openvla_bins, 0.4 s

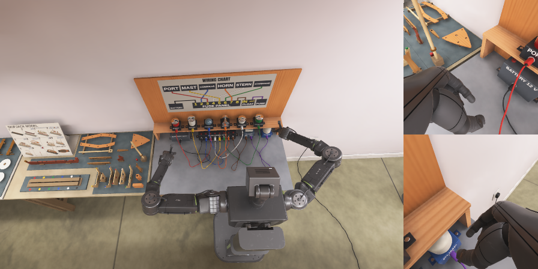R 541 -27 1543, -43 3 90, 89 -16 43, 12, tips 12 22 105, 13 57 105, 6 37 62, -8 33 55, -18 33 50. L -199 127 1468, 52 0 86, 85 9 -51, 12, tips 12 -22 104, 13 -57 105, 6 -37 62, -8 -34 55, -18 -33 50. Base. Camera 1538, -6 -50 -87

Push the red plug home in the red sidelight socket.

done
